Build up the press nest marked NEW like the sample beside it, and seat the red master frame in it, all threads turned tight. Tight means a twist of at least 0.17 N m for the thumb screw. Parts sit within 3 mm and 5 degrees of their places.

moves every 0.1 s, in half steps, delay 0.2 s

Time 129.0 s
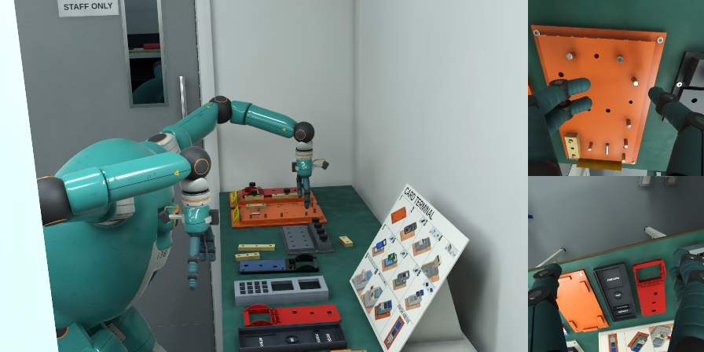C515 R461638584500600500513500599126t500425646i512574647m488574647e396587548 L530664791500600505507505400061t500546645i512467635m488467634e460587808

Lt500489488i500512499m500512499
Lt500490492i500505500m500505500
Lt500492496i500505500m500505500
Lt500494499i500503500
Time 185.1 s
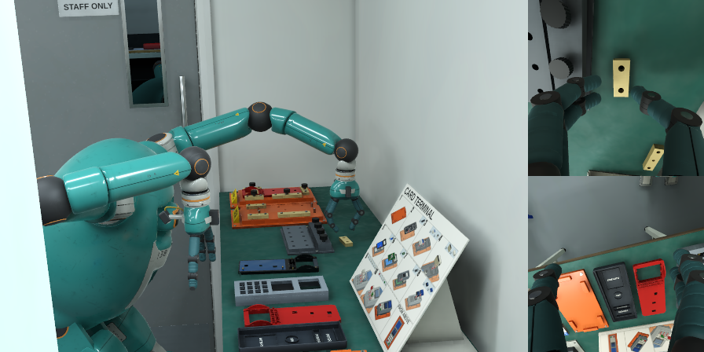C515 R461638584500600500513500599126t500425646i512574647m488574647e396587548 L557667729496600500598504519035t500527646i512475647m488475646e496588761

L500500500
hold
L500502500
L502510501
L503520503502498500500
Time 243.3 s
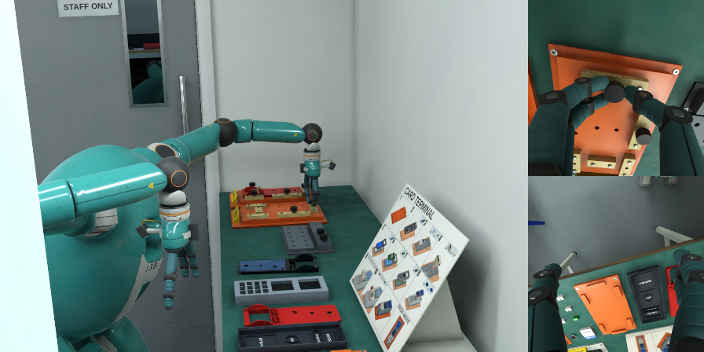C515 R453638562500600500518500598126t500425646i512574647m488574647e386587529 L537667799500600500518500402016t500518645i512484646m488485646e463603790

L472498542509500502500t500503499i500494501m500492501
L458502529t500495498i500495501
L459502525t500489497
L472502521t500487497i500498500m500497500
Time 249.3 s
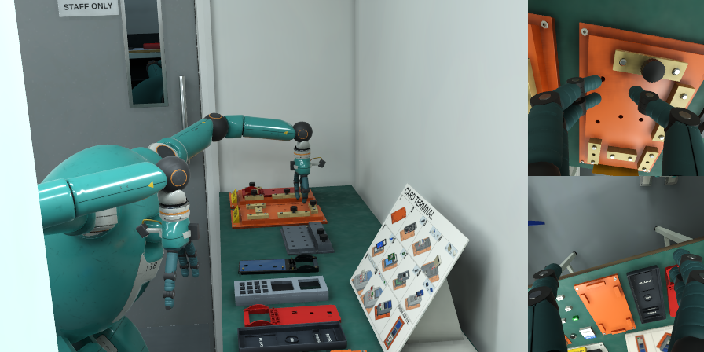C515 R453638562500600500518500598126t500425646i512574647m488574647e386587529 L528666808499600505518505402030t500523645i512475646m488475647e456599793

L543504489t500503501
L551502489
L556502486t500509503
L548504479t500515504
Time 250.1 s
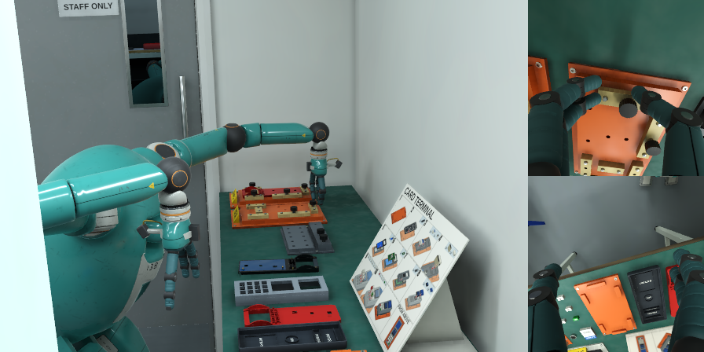C515 R453638561500600500518500598126t500425646i512574647m488574647e386587529 L543666805499600505517505402037t500529646i512475646m488475647e471607785

L461500508
Re500500500 L474500488496500501500t500494499e473478515
L490502469492492500500t500490499
L501502473491450498500t500490498
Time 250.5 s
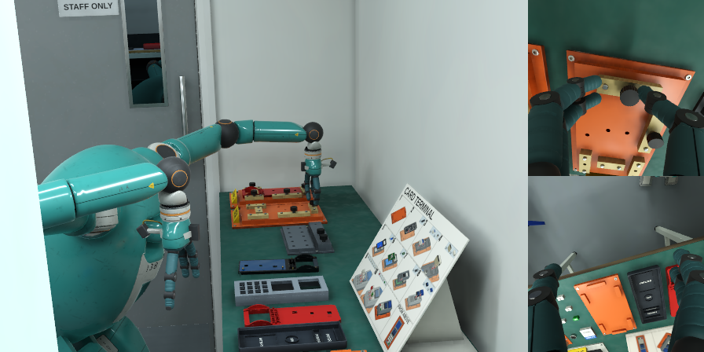C515 R453638561500600500518499598126t500425646i512574647m488574647e386587529 L537666804499600504517504402042t500535647i512475646m488475647e464604789

L503502487496406499500t500495499
L501500498498386500500t500500499
L500498500500382500500t500502501
L500500500500380502500
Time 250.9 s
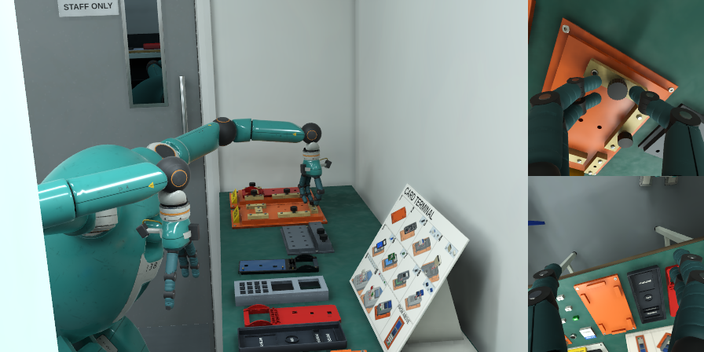C515 R453638562500600500518500598126t500425646i512574647m488574647e386587529 L536667800500600500560500420032t500524645i512475646m488475647e463602790

L500500500500380502500
L502500500500380500500
L500500500500380500500
L500500500500382500500
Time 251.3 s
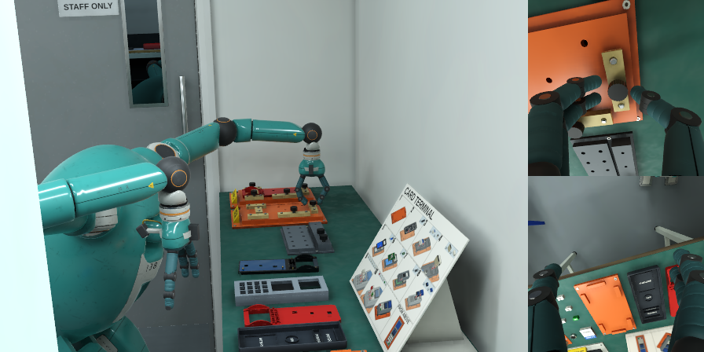C515 R453638562500600500518500598126t500425646i512574647m488574647e386587529 L537666800500600500600500508034t500526646i512475646m488475647e463602790

L500500500500382500500t500497500i500503500m500503500
L500500500500380500500t500496499i500502500e500492498
L500500500498380500500t500497500i500502500
L500500500498380500500t500496498i500503499m500503499
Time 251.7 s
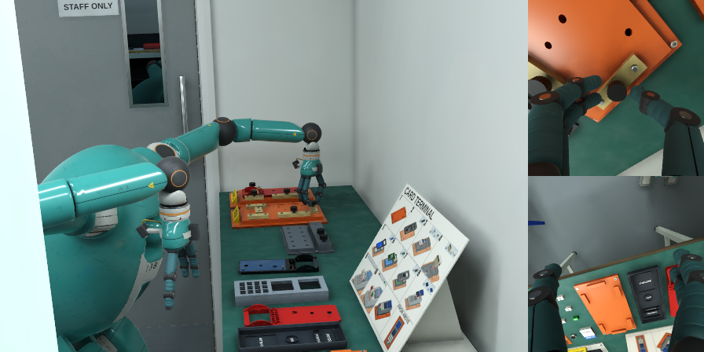C515 R453638562500600500518500598126t500425646i512574647m488574647e386587529 L536666800500600500557500582030t500524646i512477646m488476647e463602790

L500502500500388502500t500500501i500501500m500501500
L500502500500430500500t500501500
L500500500500474500500
hold
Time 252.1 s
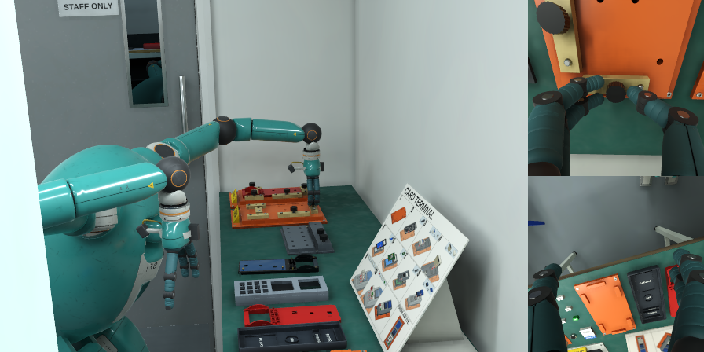C515 R453638562500600500518500598126t500425646i512574647m488574647e386587529 L537667800500600500490500599027t500522645i512479646m488478646e463601790

hold
Lt500496500i500504500m500504500
Lt500495500m500505500
Li500505500m500505500
Lt500495500i500505500m500505500
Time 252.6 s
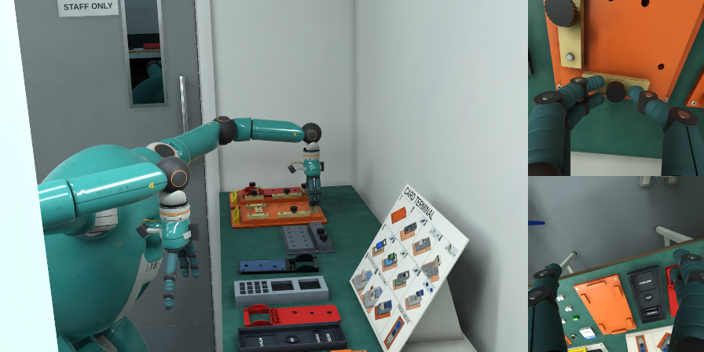C515 R453638562500600500518500598126t500425646i512574647m488574647e386587529 L536666800500600500485500599025t500522645i512480646m488480647e463601790

Lt500501500i500504500m500505500
Lt500501500i500505500m500502500
Li500505500m500500499
hold
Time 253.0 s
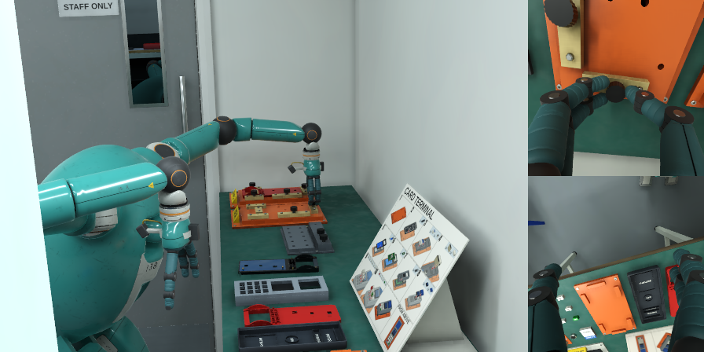C515 R453638562500600500518500598126t500425646i512574647m488574647e386587529 L537666800500600500485500599018t500520646i512485646m488484647e463601790

Lt500499500i500500499m500501500
Lt500489496i500507497m500509497
Lt500482493i500512495m500514495
Lt500485494i500511496m500512496
L500500500500508500500t500484493i500512495m500514495
L500500500500546500500t500482492i500514494m500516494
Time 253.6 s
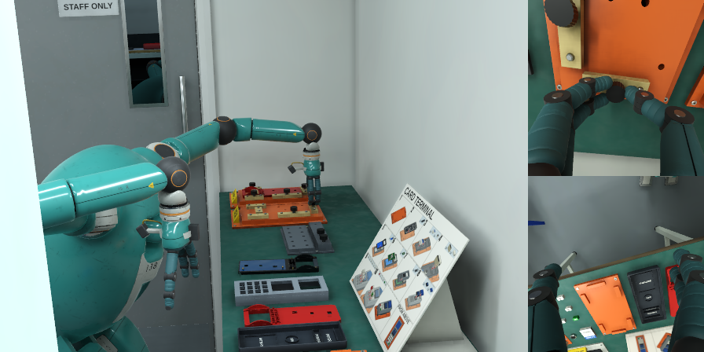C515 R453638562500600500518500598126t500425646i512574647m488574647e386587529 L536667800500600500485500599014t500518645i512488646m488485646e463601790

L500500500500584500500t500481492
L500500500500588500500t500480491i500514494m500516493
L502500500500574498500i500514494m500517493
L501500498500568498500t500479490i500515494
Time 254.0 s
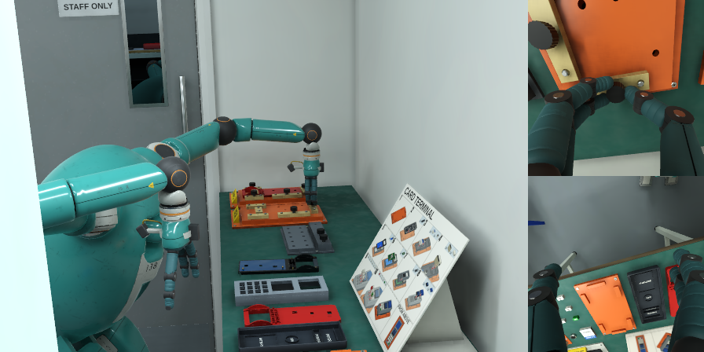C515 R453638562500600500518500598126t500425646i512574647m488574647e386587529 L536667800500600500525500597013t500518645i512489646m488486646e463602790

L500500498500566500500t500478489i500516493m500518492
L500500498500566500500t500475487i500517492m500520491
L501500498500566500500t500473486i500518491m500521490
L500500498500566500500
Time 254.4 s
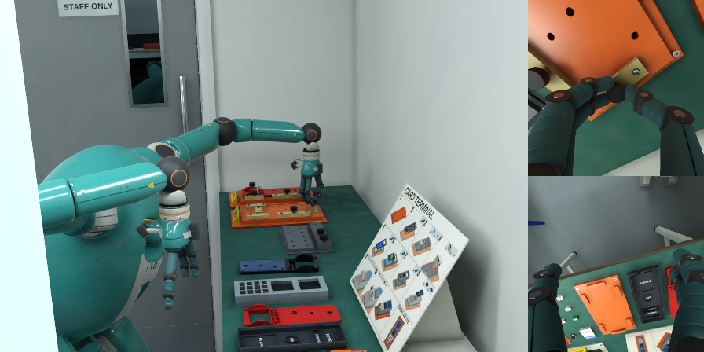C515 R453638562500600500518500598126t500425646i512574647m488574647e386587529 L537667800500600500573500568013t500518645i512490646m488486646e463602790

L499500496500566500500
L499500496500564500500
L499500496500566500500e500494498
L499498496500566500500
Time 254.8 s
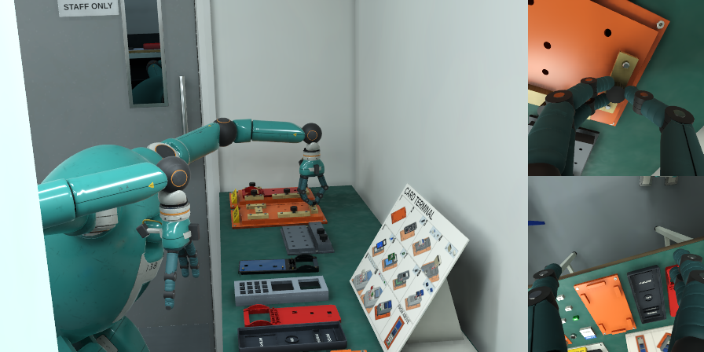C515 R453638562500600500518500598126t500425646i512574647m488574647e386587529 L537667800500600500595500532012t500517645i512490645m488486646e463603790

L497498497500566500500
L497500497500566500500
L497500497500566500500
L497498495500566500500
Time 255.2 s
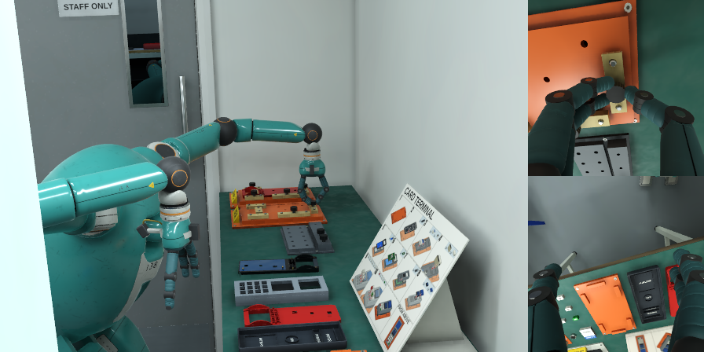C515 R453638562500600500518500598126t500425646i512574647m488574647e386587529 L537667800500600500597500477012t500518645i512490645m488486646e463602790

L497498497500566500500
L495500497498566500500
L495498497500564500500
L495498497500550502500
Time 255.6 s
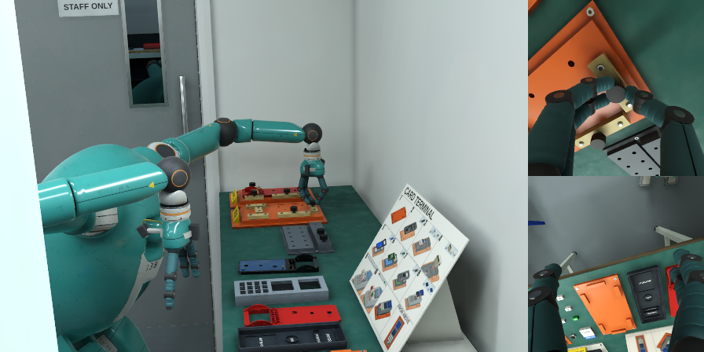C515 R453638562500600500518500598126t500425646i512574647m488574647e386587529 L537667800500600500580500439012t500517645i512490645m488486646e463603790

L495498497500532502500
L498498500500486500500
hold
hold
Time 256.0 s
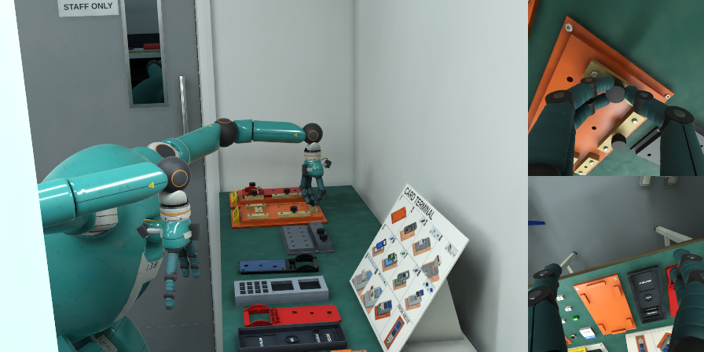C515 R453638562500600500518500598126t500425646i512574647m488574647e386587529 L537667800500600500559500420012t500517645i512490645m488486646e464603790

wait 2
L498498499500500500500t500485494i500510496m500512495
L498498500t500499500i500501500m500501500
Lt500501500i500499500m500499500
Lt500502500i500497500m500498500
Lt500503500i500496500m500496500
Lt500505500i500490500m500494500
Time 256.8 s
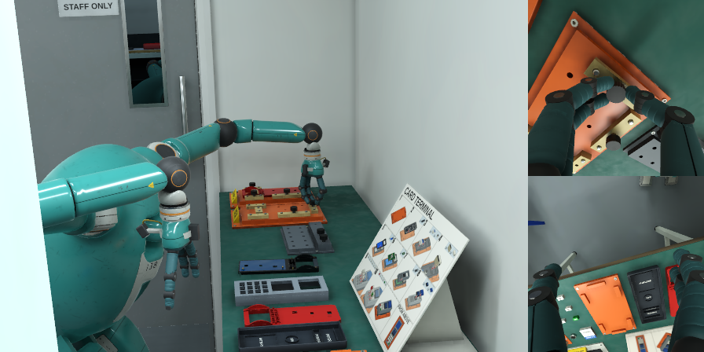C515 R453638562500600500518500598126t500425646i512574647m488574647e386587529 L537667800500600500566500425016t500520645i512489646m488485646e463603790

Lt500506500i500489500m500493500
Lt500503500m500495501
Lt500499500i500496501m500498500
Lt500498500m500499500
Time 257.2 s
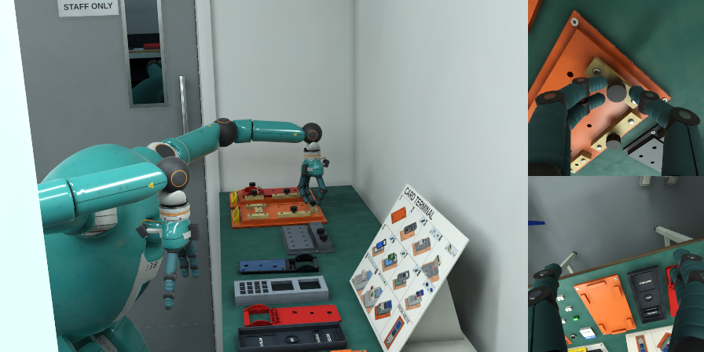C515 R453638562500600500518500598126t500425646i512574647m488574647e386587529 L537666800500600500566500425029t500525645i512480646m488479646e463603790

Lt500499500
hold
L500492500
L500478498
L501470487500496500500
L501474465500490500500
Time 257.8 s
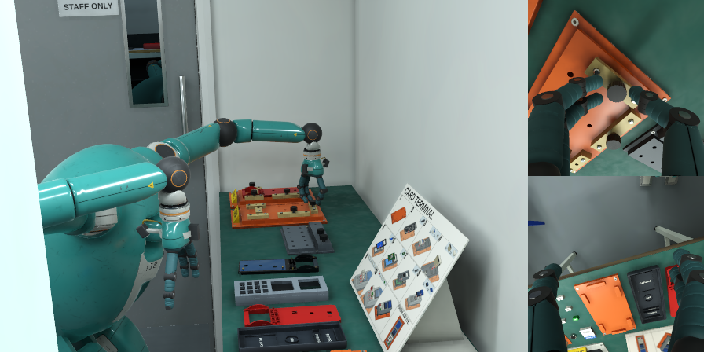C515 R453638562500600500518500598126t500425646i512574647m488574647e386587529 L537665800500600500566500425030t500524645i512477647m488477646e463602790

L501484440500482500500t500502500i500498500m500498500
L502494417500474500500
L500498403500470500500
L501500397500468500500
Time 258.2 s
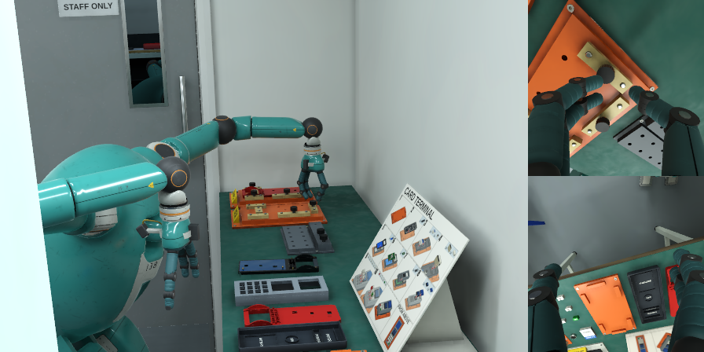C515 R453638562500600500518500598126t500425646i512574647m488574647e386587529 L537661791500600500574500432031t500525645i512477647m488476646e463600790

L500500395498468500500
L500500395498468500500
L501500397498466500500
L501500397498466500500
